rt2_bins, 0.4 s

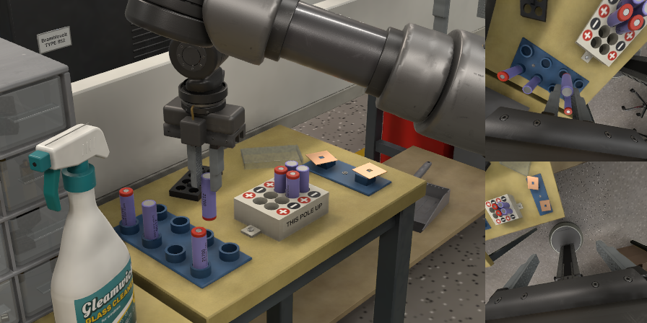R 376 -87 309, 0 0 -100, 0 -100 0, 110. L 523 327 119, 0 1 -100, -92 -40 0, 21. Camera -281 972 681, 66 -59 -46, -67 -74 -2

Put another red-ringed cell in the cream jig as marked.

0 128 128 128 128 128 128 0 126 60 128 128 128 98 218
